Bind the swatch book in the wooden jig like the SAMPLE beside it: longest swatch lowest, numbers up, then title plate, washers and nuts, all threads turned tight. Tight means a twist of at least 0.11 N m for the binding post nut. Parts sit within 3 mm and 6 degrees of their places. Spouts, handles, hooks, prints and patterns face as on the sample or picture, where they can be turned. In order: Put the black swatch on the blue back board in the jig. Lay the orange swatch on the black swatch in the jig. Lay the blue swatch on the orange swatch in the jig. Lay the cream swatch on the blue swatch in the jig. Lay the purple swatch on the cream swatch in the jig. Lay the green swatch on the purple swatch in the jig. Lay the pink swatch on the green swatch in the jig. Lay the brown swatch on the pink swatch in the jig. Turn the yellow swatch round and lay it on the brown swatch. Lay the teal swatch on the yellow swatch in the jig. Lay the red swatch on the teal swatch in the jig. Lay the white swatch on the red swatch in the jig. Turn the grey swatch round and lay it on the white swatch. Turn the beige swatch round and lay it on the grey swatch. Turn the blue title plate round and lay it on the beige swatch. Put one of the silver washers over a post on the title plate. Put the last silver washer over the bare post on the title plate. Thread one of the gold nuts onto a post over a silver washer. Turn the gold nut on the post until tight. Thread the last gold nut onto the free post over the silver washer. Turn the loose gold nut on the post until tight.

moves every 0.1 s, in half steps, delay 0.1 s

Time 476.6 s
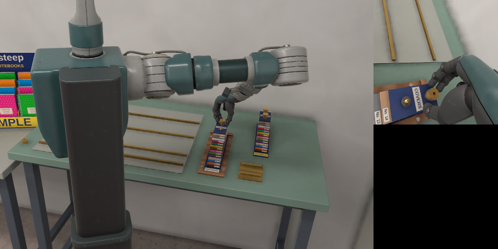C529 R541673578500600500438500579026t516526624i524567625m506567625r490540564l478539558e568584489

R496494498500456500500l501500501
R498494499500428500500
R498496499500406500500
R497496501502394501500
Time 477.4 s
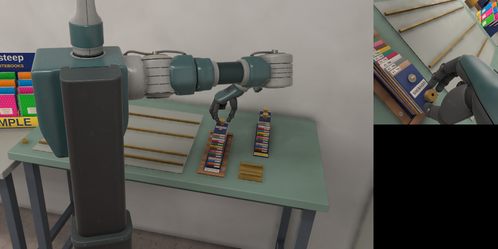C529 R541672578500600501405500470025t515526624i524567625m506567625r490540566l479539559e562597514

R499500497501392498500
R498496499501392498500
R497500497499394497500
R499500497499394497500
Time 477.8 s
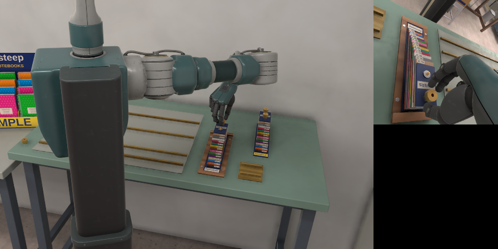C529 R541672578499600501455500411025t515526624i524567625m506567625r490540566l479539559e556599526

R499500497500392496500
R499500497502392496500
R497500497501394498500
R497498497501394498500
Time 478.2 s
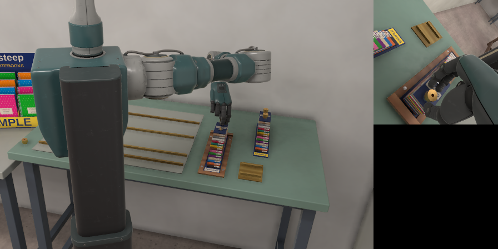C529 R541672578500600500534500406025t515526624i524567625m506567625r490540566l479539559e555599528

R499498497501394498500
R499500497500394500500
R499500497500394500500
R500500496501394498500
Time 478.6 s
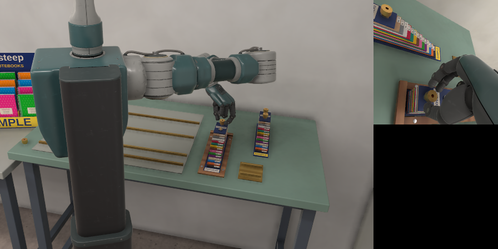C529 R541672578500600500591500459025t515526624i524567625m506567625r490540566l479539559e559597520

R498498495501394498500
R497498497500394500500
R499498497500394500500
R501500498502394501500e524478404
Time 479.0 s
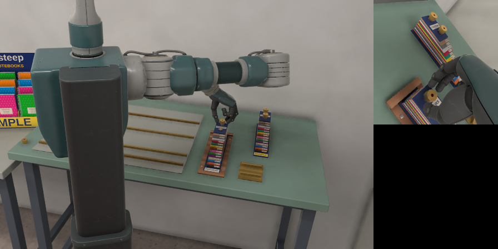C529 R541672578500600499593500537025t515526624i524567625m506567625r490540566l479539559e566593504

R501500498502394501500
R501500498502396501500e511480413
R499500497502400501500
R501502498502414501500
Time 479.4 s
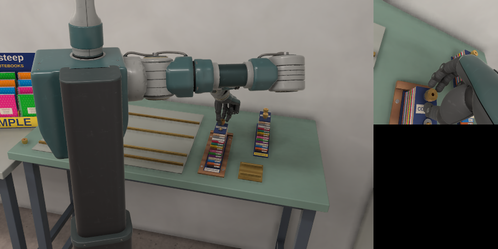C529 R540672577500600499530501595025t515526624i524567625m506567625r490540566l479539559e568589487

R503502499501430503500
R501500503501454503500
hold
R498498499500496500500
